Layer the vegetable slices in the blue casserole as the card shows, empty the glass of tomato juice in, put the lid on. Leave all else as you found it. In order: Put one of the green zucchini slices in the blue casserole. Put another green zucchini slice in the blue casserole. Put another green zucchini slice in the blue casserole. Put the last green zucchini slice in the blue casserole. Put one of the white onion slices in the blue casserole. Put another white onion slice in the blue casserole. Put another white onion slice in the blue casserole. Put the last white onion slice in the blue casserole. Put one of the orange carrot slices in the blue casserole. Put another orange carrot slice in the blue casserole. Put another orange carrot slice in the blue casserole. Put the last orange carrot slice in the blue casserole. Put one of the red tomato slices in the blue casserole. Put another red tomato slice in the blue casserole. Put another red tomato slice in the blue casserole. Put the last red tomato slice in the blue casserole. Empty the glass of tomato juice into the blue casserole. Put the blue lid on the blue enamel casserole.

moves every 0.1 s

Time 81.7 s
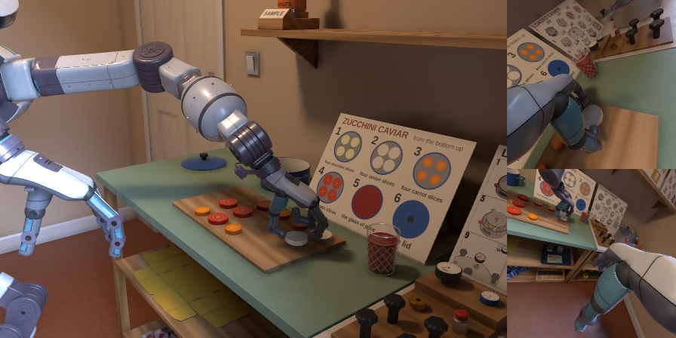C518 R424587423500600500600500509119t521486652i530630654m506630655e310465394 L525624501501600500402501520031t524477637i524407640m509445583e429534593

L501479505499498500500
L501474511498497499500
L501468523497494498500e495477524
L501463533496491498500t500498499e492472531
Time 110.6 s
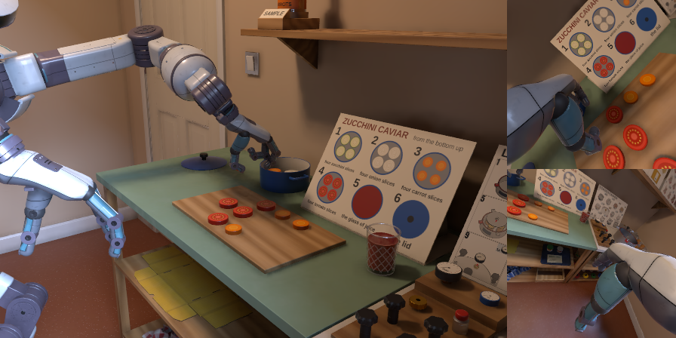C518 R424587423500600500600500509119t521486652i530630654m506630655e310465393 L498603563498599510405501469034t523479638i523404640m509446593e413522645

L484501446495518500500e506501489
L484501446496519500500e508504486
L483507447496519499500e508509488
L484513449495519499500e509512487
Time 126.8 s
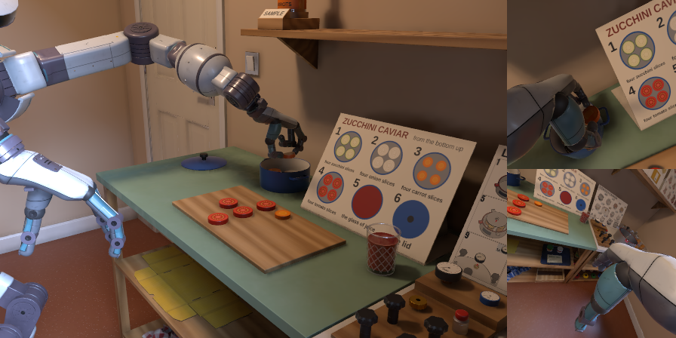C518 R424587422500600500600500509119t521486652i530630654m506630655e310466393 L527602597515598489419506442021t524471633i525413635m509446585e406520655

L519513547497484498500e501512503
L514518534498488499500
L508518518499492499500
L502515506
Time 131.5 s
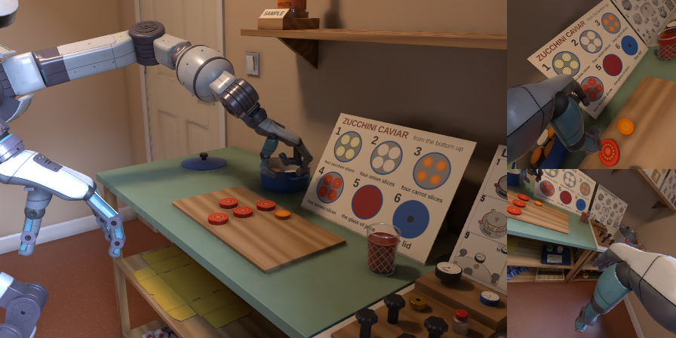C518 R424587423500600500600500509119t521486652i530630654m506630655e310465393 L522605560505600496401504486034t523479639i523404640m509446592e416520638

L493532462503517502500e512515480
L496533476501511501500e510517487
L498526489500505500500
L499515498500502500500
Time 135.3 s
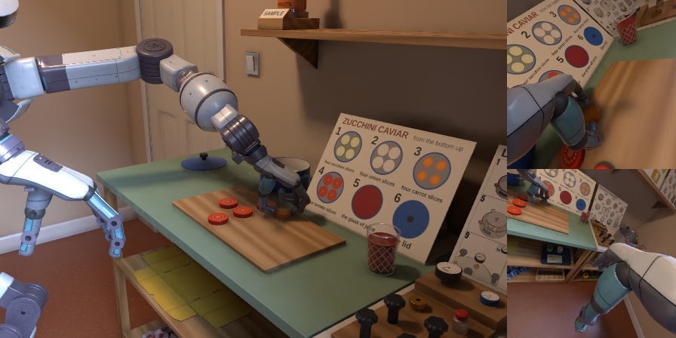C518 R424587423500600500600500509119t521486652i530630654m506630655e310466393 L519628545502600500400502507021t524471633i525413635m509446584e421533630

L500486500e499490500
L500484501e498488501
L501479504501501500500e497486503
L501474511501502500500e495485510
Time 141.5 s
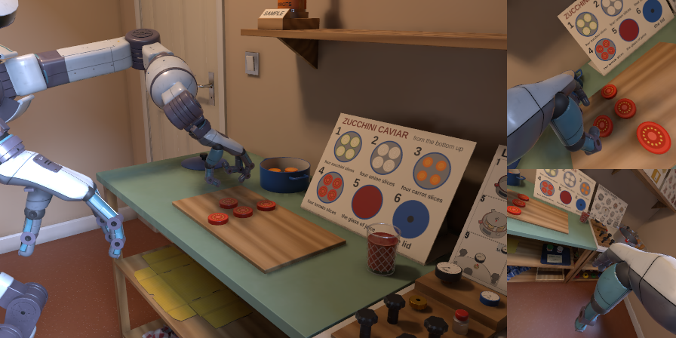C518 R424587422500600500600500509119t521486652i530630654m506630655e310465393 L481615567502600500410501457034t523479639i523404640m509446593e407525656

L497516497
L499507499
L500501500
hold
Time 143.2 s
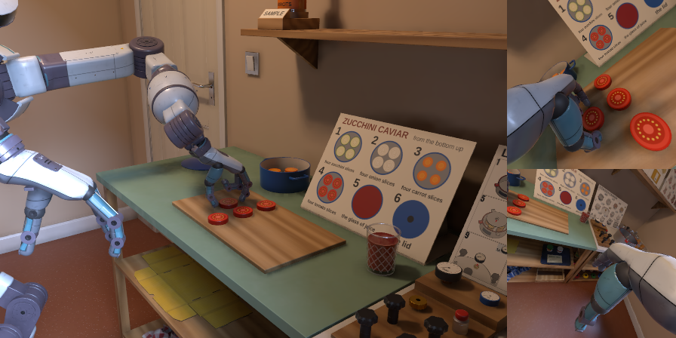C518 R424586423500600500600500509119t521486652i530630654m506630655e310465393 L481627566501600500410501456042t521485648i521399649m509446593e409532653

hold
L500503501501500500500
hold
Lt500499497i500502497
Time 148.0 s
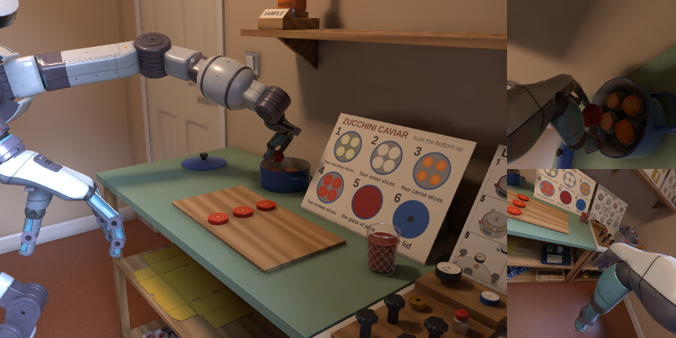C518 R424587423500600500600500509119t521486652i530630654m506630655e310465393 L517609621472591529448512415031t524477637i524406639m509446584e419529634

L500502500
L500511500
L500521501
L499523502e503511498
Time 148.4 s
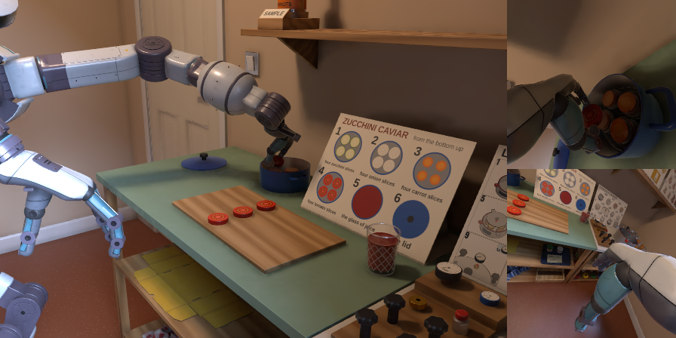C518 R424587422500600500600500509119t521486652i530630654m506630655e310465393 L517615622472591529448512415031t524477637i524406639m509446584e420531633

L498517502e501504499
L498508501500500500500e501501499
Le500502501
hold
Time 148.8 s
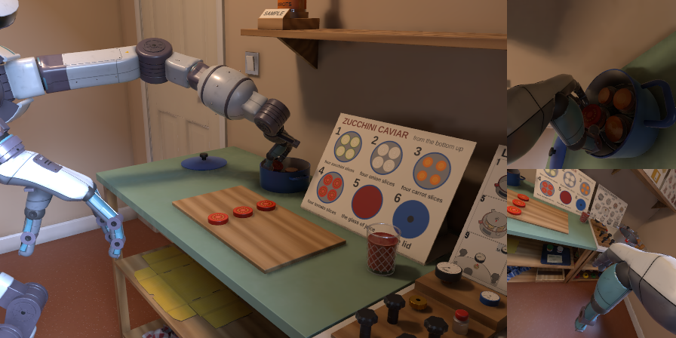C518 R424587422500600500600500509119t521486652i530630654m506630655e310465393 L516618622472591529448512415031t524477637i524406639m509446584e420533633

hold
hold
L500498500t500500502i500500502m500500502
L500497500t499503506i499496507m500500506
L500495500t498507510i498494509m500500507
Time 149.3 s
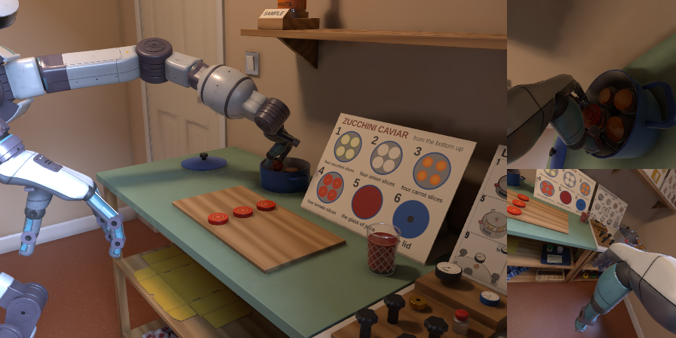C518 R424587423500600500600500509119t521486652i530630654m506630655e310465393 L516617622472591529448512415033t523478640i523404642m509446587e420533633

L500494500t498506507m500500506
L501491499t497504504
L502488499t498501501
L502483498t501500500
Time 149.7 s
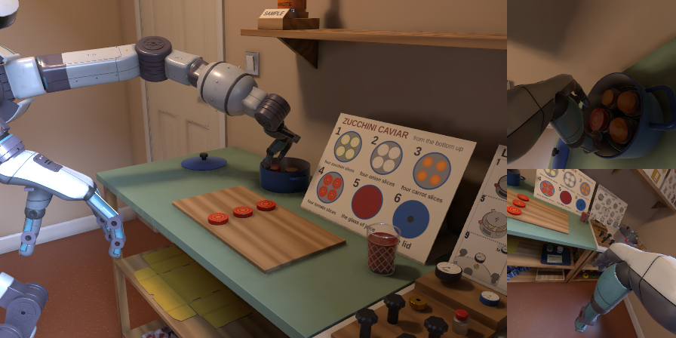C518 R424587423500600500600500509119t521486652i530630654m506630655e310465393 L517614622472591529449512415041t520484648i522400649m509446592e420531634

L498479494499503500500t501501500
L494477487498506500500t501501500e493481510
L487481476496511499500e490478514
L482486465494515499500e487480519
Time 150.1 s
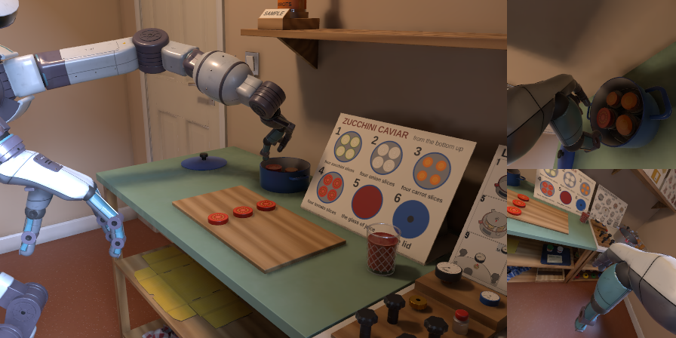C518 R425587423500600500600500509119t521486652i530630654m506630655e310465393 L514605616476593529441510420042t522485648i522400649m509446593e417524637

L478493460494517500500e487485519
L479496457493518499500e489488516
L478499456493518499500
L477499456493517500500
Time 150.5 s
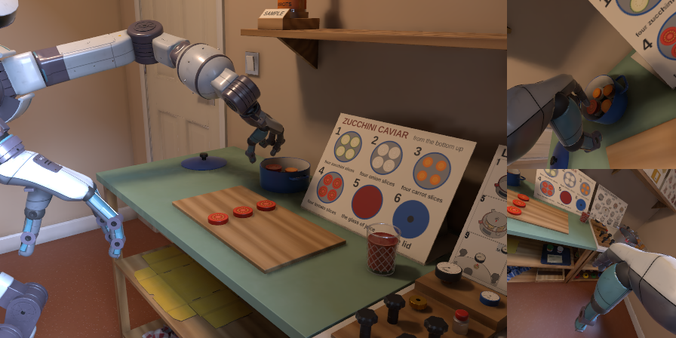C518 R424587423500600500600500509119t521486652i530630654m506630655e310465393 L505603598484595526422505437042t522485648i522400649m509446593e412519644

L477500457493517500500
L477500456492518500500e494497509
L478500456492518500500e495497507
L478500456493517499500e496499506
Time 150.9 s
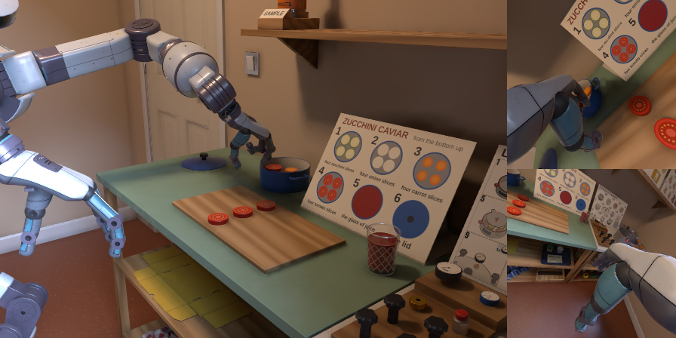C518 R424587423500600500600500509119t521486652i530630654m506630655e310465393 L496603580491597521409500459042t522485648i522400649m509446593e410517648

L478500456493517499500e497502506
L477501456493518500500e498503505
L478501456492518500500e499503503
L478502457492518499500e500506502
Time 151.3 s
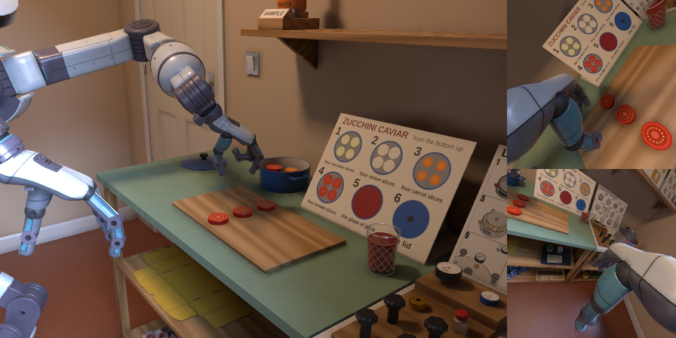C518 R424587423500600500600500509119t521486652i530630654m506630655e310465393 L487603561497599513401499484042t522485648i522400649m509446593e409518649

L479505459493518499500e501510502
L480511461493518499500e502511501
L482521465493517500500
L485528470493515500500
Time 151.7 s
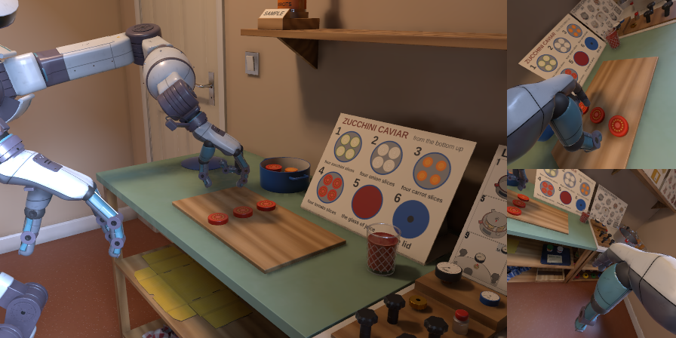C518 R424586423500600500600500509119t521486652i530630654m506630655e310465393 L478607544500600505400500510042t522485648i522400649m509446593e410522649

L491530481495510500500
L496526492497505500500e502517502
L499517498498502500500
L500507499
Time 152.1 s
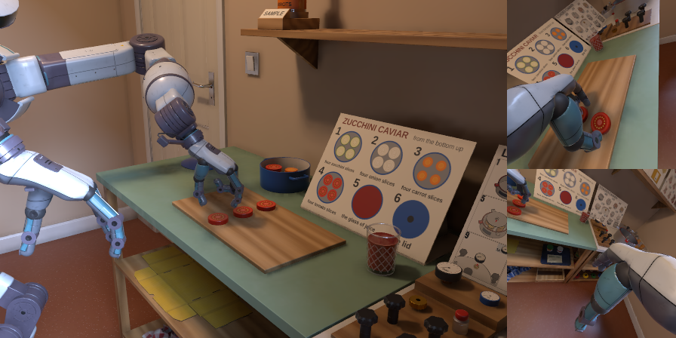C518 R425587423500600500600500509119t521486652i530630654m506630655e310465393 L476617539501600500402501520042t522485648i522400649m509446593e411529649

L500502500
hold
hold
hold
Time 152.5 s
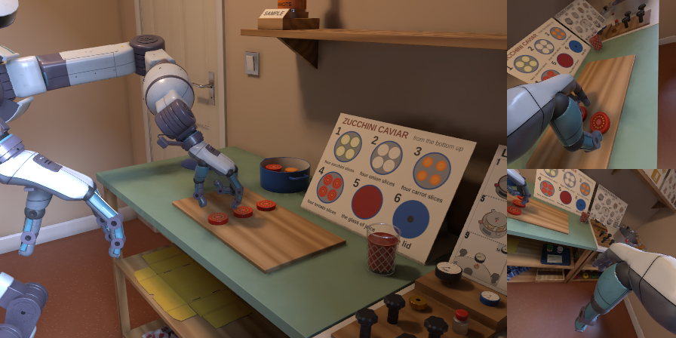C518 R424587423500600500600500509119t521486652i530630654m506630655e310465393 L475618539501600500402501520042t522485648i522400649m509446593e411530650

L500508500
L499516499
L499519499
L500516499e502506498
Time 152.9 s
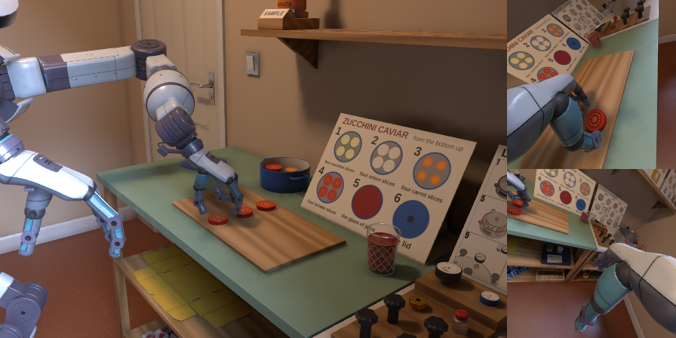C518 R424587423500600500600500509119t521486652i530630654m506630655e310465393 L475624539501600500402501520042t522485648i522400649m509446593e412533649

L500511500e502505497
L500507500e501504499
L499506500
L500503500
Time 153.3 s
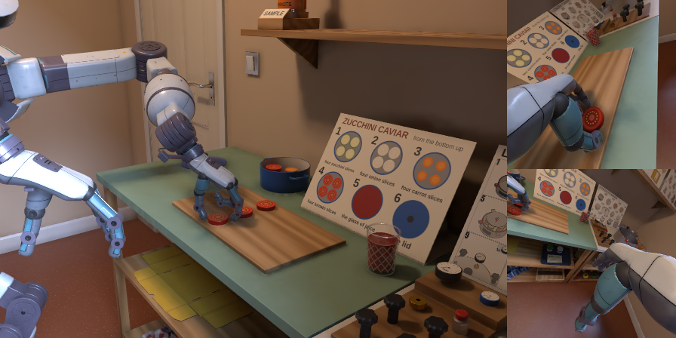C518 R424587423500600500600500509119t521486652i530630654m506630655e310465393 L475627538501600500402501520042t522485648i522400649m509446593e413535649

hold
hold
L500507500t501496494i501503494
L499510500500500499500t502495491i502505492
L500510500t502495493i501503495
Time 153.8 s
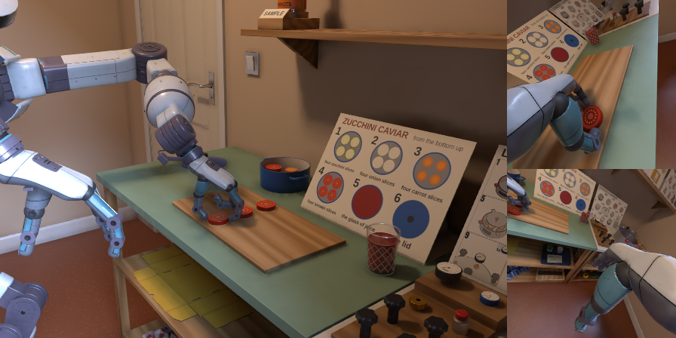C518 R424587423500600500600500509119t521486652i530630654m506630655e310465393 L475628539501600500402501520035t523480641i523404642m509446593e413536648

Lt500497500i500502500
L500503500t501494500i501506499m500500496
Lt501500500i500499500m500500501
Lt500497499i500502499m499500500
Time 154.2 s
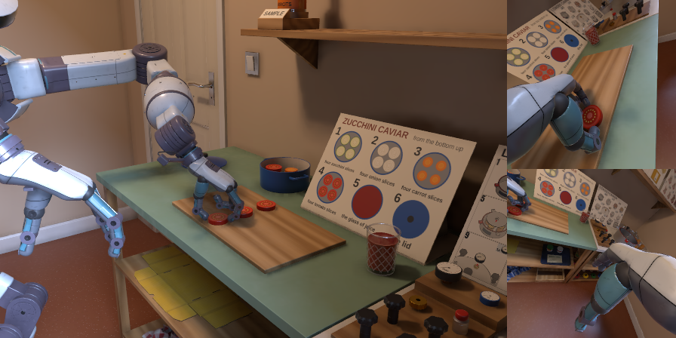C518 R424587423500600500600500509119t521486652i530630654m506630655e310465393 L475629538501600500402501520033t523479640i523405642m509446592e413537648

Lt501494499i501505499m500500497
Lt501495499i501505499
Lm501500496
Li500502499m500500496
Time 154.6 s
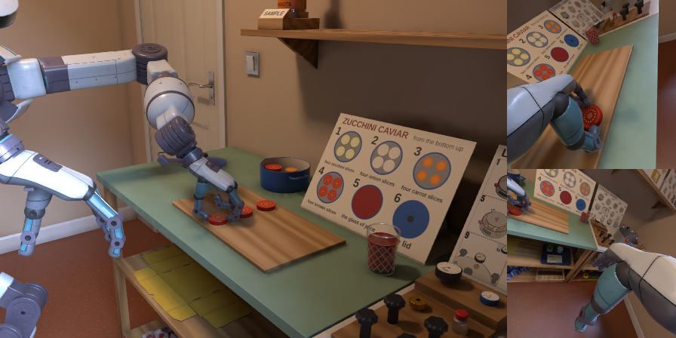C518 R424587423500600500600500509119t521486652i530630654m506630655e310465393 L475629538501600500402501520030t523477639i524407641m509446587e413537648

Lt500498499i500501499m500500496
Lm500500496
Lm500500496
Li500501499m500499498
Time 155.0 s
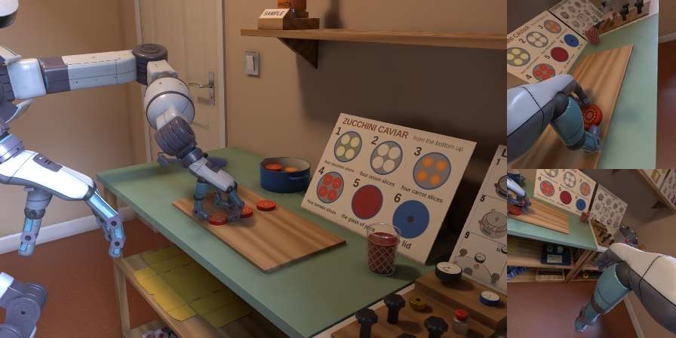C518 R424587423500600500600500509119t521486652i530630654m506630655e310465393 L475629538501600500402501520031t523477638i524407640m509446582e413537648

L500499500
L500496500m500500501
L500492500t500499499
L500488500m500500501
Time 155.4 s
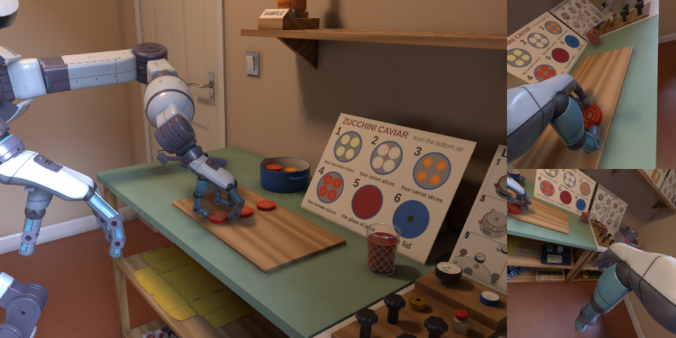C518 R424587423500600500600500509119t521486652i530630654m506630655e310465393 L475627539501600500402501520031t523477638i524406640m509445582e413536649

L500485500m500500501e498489502
L501483501e498486501
L503478504499502500500m500500501e494485507
L506473510498503500500e490486513
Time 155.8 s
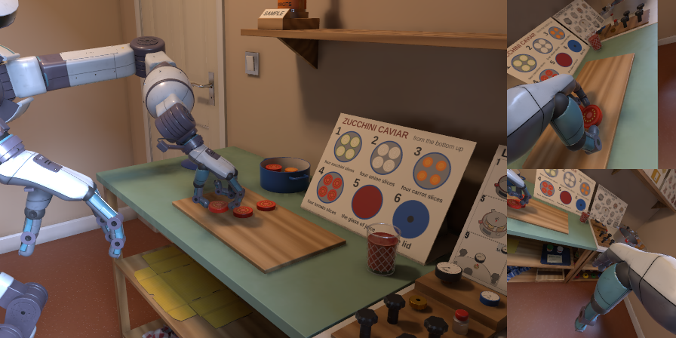C518 R424587422500600500600500509119t521486652i530630654m506630655e310465393 L476619540501600499402502521032t523478637i524406640m509445583e411531650

L513467521496506501500e483485524
L519464531494509502500e475486532
L524467540492511502500e472491535
L526475544492511502500e472498534
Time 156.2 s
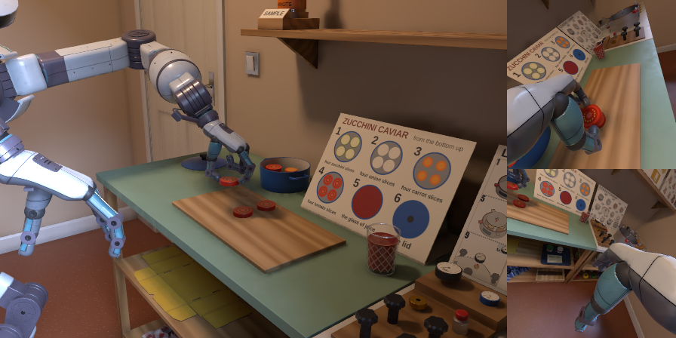C518 R424586423500600500600500509119t521486652i530630654m506630655e310465393 L484605553498600491406502534032t523478637i524406640m509445584e402526662

L529485547492511502500e477507528
L531493549492511502500e482514524
L532498550492511502500e486522519
L531501550492510502500e489528515
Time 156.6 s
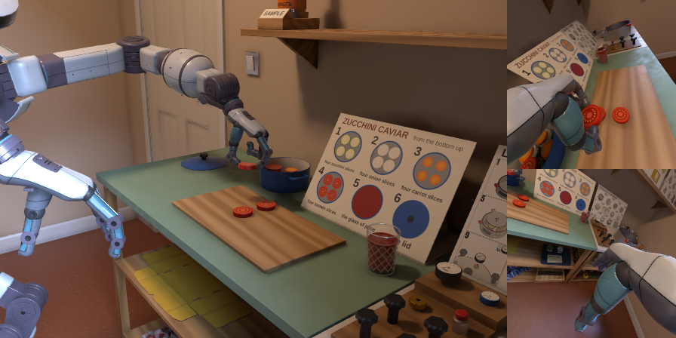C518 R424587422500600500600500509119t521486652i530630654m506630655e310465393 L497602572493598481413503549032t523478637i524406640m509445584e394531672

L531501550492510502500e496532508
L531500550493510502500e499533503
L530502549493511502500e506533495
L530503548493511502500e511528488
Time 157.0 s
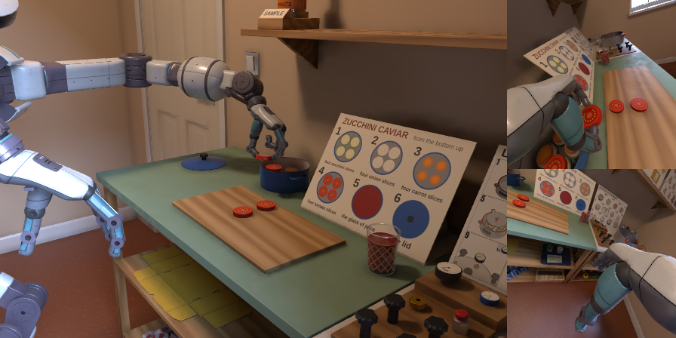C518 R424586423500600500600500509119t521486652i530630654m506630655e310465393 L508602590487595473420506559032t523478637i524406640m509445584e394544673

L530506547493511502500e517525480
L528511543493510502500e522524473
L520516530495507501500e521519475
L510519516498504501500e513513483
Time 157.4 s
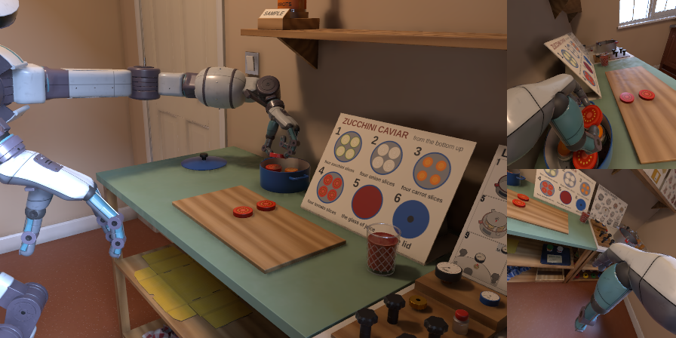C518 R425587423500600500600500509119t521486652i530630654m506630655e310465393 L519606607480591465428511569032t523478637i524406640m509445584e402554664

L503513506500502500500
L501506501
hold
hold
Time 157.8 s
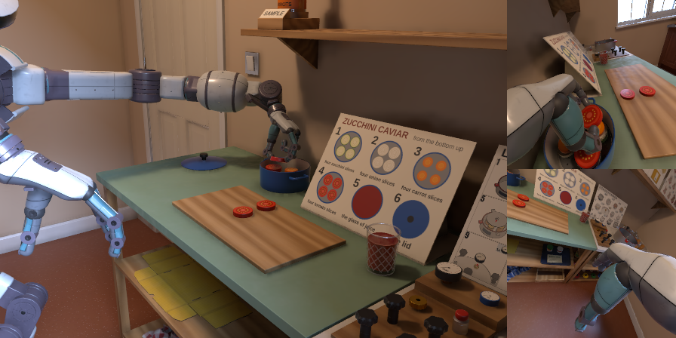C518 R424587423500600500600500509119t521486652i530630654m506630655e310465394 L520609609480591465430512570032t523478637i524406640m509445584e404557661

hold
L500511499
L499521498
L498523497
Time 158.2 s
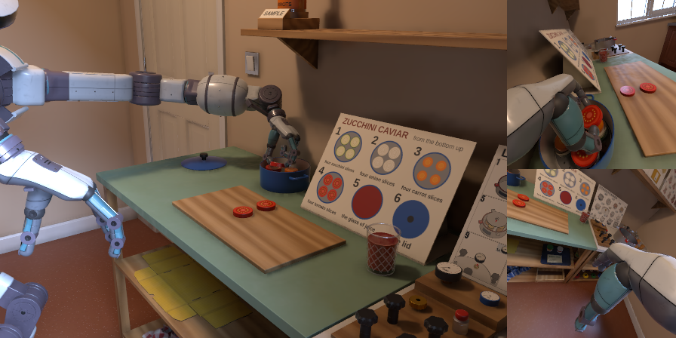C518 R424587422500600500600500509119t521486652i530630654m506630655e310465393 L519615608480591465430511570032t523478637i524406640m509445584e404559661

L498517497
L498509498
hold
hold
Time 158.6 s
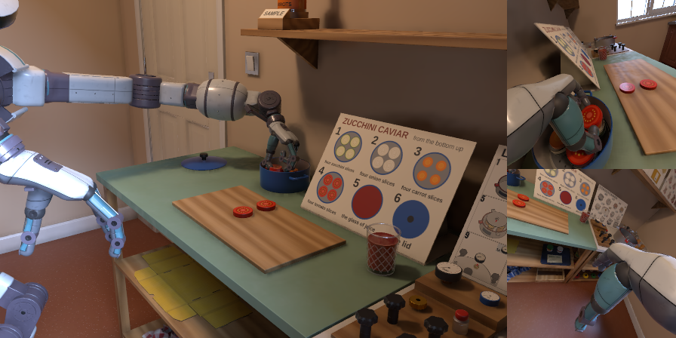C518 R424587423500600500600500509119t521486652i530630654m506630655e310465394 L519618608480591465430511570032t523478637i524406640m509445584e403561661

hold
L500499500
L500498500t500500503i499500502m500501502
L500497500t499503507i498496506m500501506
L500496500t499506509i498494508m500500508
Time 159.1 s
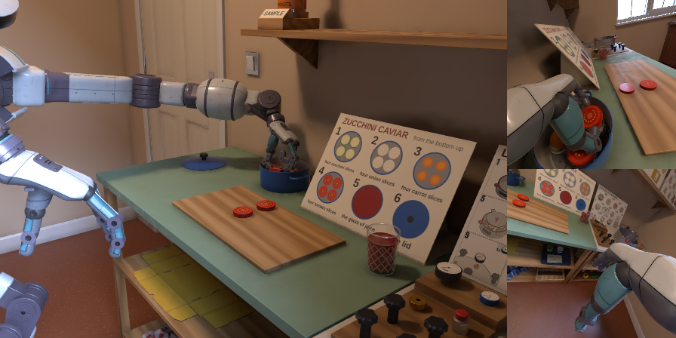C518 R424587423500600500600500509119t521486652i530630654m506630655e310465394 L519618608480591465430511570033t523479641i523405643m509446586e403561661

L500493500i499495506m500500507
L501491501t498503503e501492500
L501488502t498501501m500500501
L501484501t500501500
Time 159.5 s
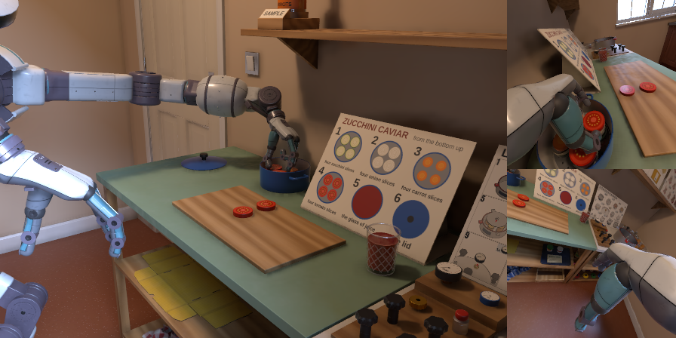C518 R424587423500600500600500509119t521486652i530630654m506630655e310465393 L519614608480591465430511570041t521484647i522400649m509446593e403558661

L498480496501499500500t501501500
L496477489503496499500
L489479476506492499500e486477520
L482483462508489498500e482471523
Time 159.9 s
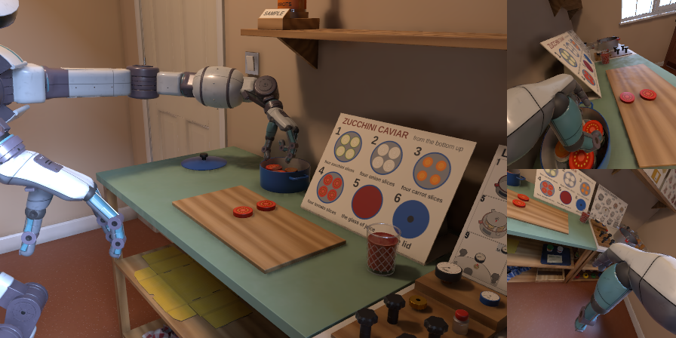C518 R425587423500600500600500509119t521486652i530630654m506630655e310465393 L517606603482593468426509566042t522485647i522400649m509446593e400552666

L478489454508488497500e484468519
Re498502498 L477495451508487497500
L477498450508487498500
L477499450508487498500
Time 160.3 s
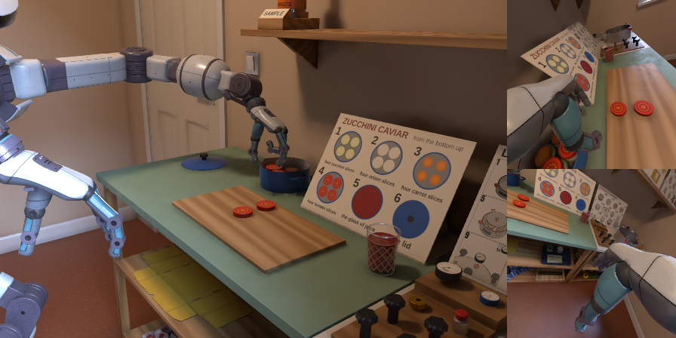C518 R424587423500600500600500509119t521486652i530630654m506630655e310466393 L508603584491597478415504552042t522485647i522400649m509446593e396538671

L477499451508488498500
L477501452509488498500e512461479
L478505451509487498500
L479510452509486498500
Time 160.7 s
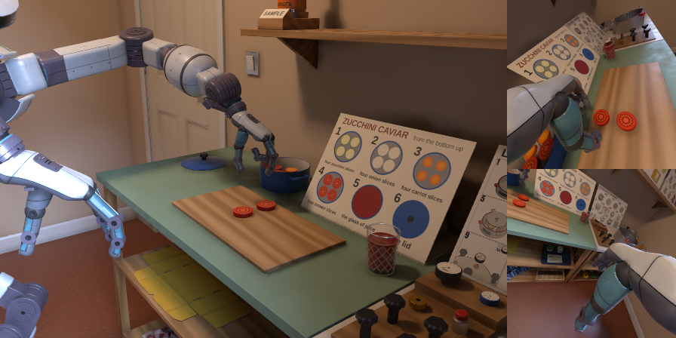C518 R424587423500600500600500509119t521486652i530630654m506630655e310466393 L498604564497599489407501536042t522485647i522400649m509446593e400523663

L482521459509487498500
L486529468508489498500e523501468
L491529480505493499500e517506477
L496523491e509508489
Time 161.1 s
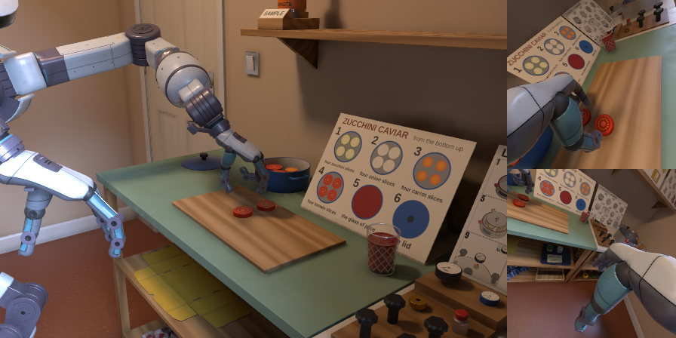C518 R424587422500600500600500509119t521486652i530630654m506630655e310465393 L492614551501600499402501521042t522485647i522400649m509446593e409522651

L499514498501499500500
L500506500
hold
hold
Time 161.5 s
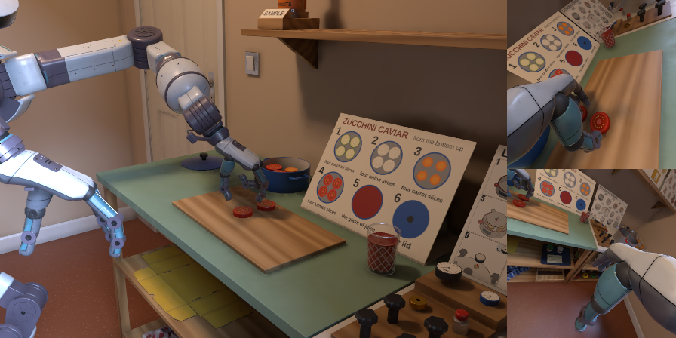C518 R424587423500600500600500509119t521486652i530630654m506630655e310465393 L492618550501600500402501520042t522485647i522400649m509446593e410524650

hold
hold
L500508500
L499516499
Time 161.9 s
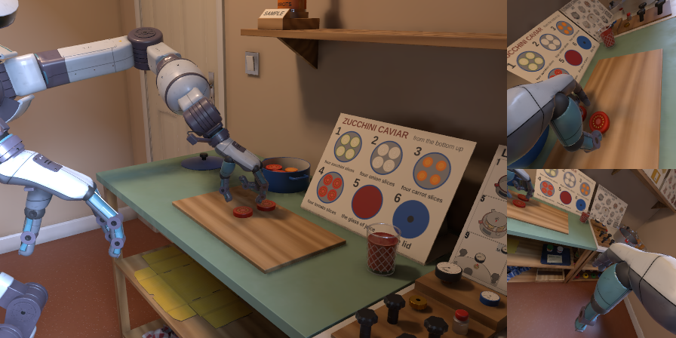C518 R424587423500600500600500509119t521486652i530630654m506630655e310465393 L492620550500600500402500520042t522485647i522400649m509446593e410524650

L499519499
L500516499
L500512500
L500507500e501502499
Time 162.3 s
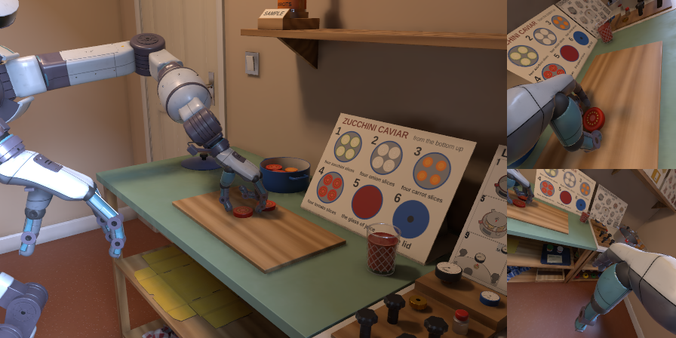C518 R424587423500600500600500509119t521486652i530630654m506630655e310466393 L492626550501600500402500520042t522485647i522400649m509446593e411529649

L500505500e501499498
hold
L500502500
hold
hold
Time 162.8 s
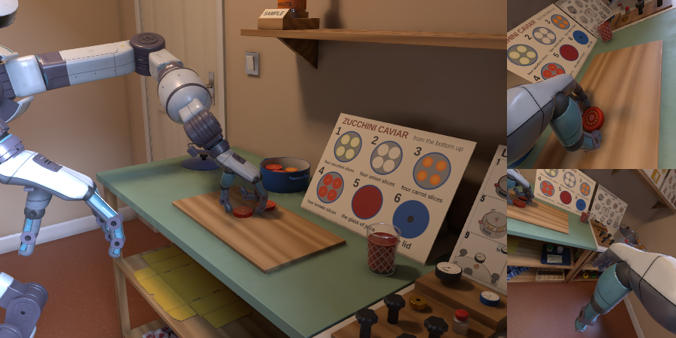C518 R424587423500600500600500509119t521486652i530630654m506630655e310466393 L492627550500600500402500520042t522485647i522400649m509446593e412529649

L500506500500500499500t501496494i501503494
L499510500t501495492i501505492
L499510501499500499500t501495494i500502496
Lt501497500i500503500m500500499
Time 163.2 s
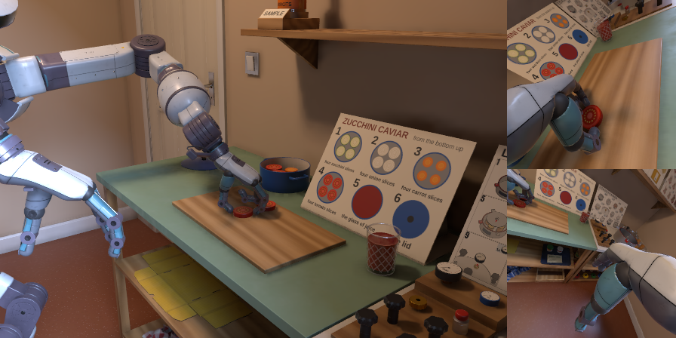C518 R424587423500600500600500509119t521486652i530630654m506630655e310466393 L492629550501600500402501520034t522479640i523404642m509446593e412530649

Lt501494500i501506499m500500496
Lt501492499i501508498
Lt501491498i501508497m500500496
Lm500500496
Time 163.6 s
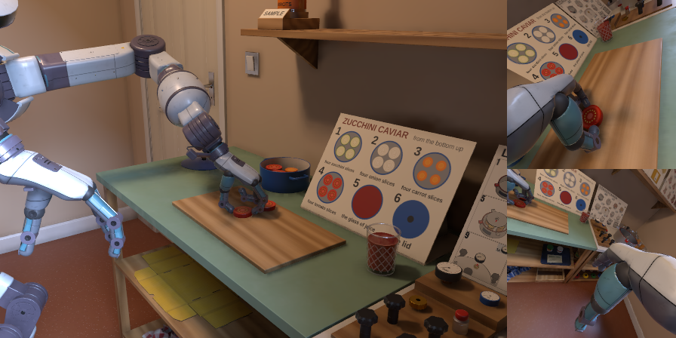C518 R424587423500600500600500509119t521486652i530630654m506630655e310466393 L492629550501600499402501520029t523477640i524409641m509446588e412531649

L501503500t501494499i501505498m500500496
Lt501495499i501503499m500500496
Lt501497499i500502499m500500496
Li500501499m500500496
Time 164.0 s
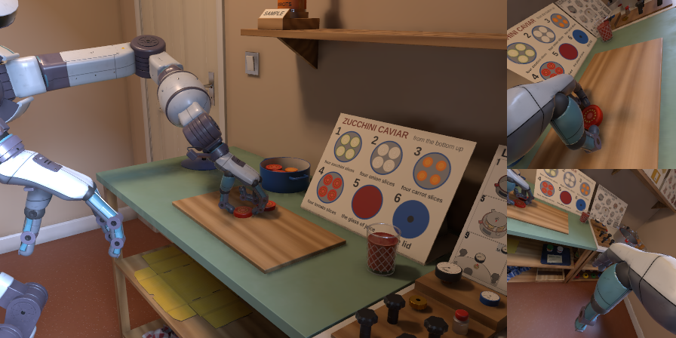C518 R424587423500600500600500509119t521486652i530630654m506630655e310466393 L492629550501600499402501520030t523477639i524408640m509446583e412531649

Lt501498499m500500496
L500502500i500501499m500499498
hold
L500499500t500498499m500499501
L500496500i500502499m500500502
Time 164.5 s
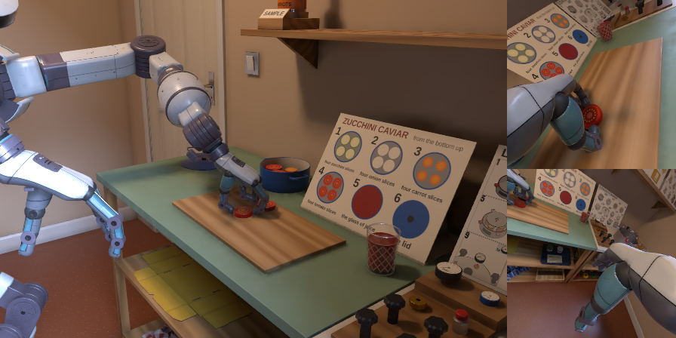C518 R424587423500600500600500509119t521486652i530630654m506630655e310466393 L492629550501600499402501520031t523477638i524407640m509445580e412531649

L500492500t500499499
L500488500m500500502
L500485500
L501483501e499489500
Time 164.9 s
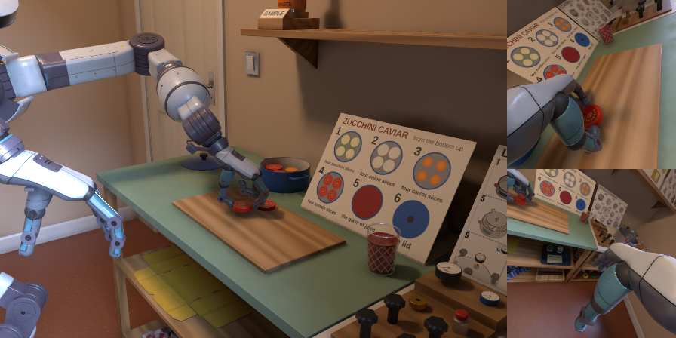C518 R424587423500600500600500509119t521486652i530630654m506630655e310465393 L492624550502600499402502520032t523478637i524407639m509445583e411529650

L503479504500498499500i500501499m500500501e496485502
L505474509498495499500e493486507
L510469518496490498500e490489512
L516466526495486497500e488491515
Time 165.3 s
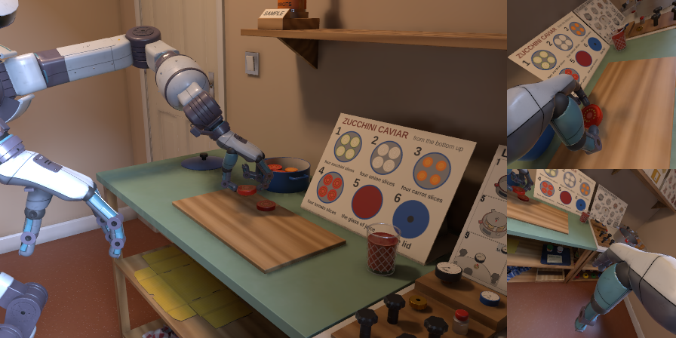C518 R424587422500600500600500509119t521486652i530630654m506630655e310465393 L495612555504600496401505509032t523478637i524406639m509445583e408523653

L520471532494484497500e487495517
L522477535493483496500e488498516
L524483538494483496500e489501515
L524489539494483496500e491505513
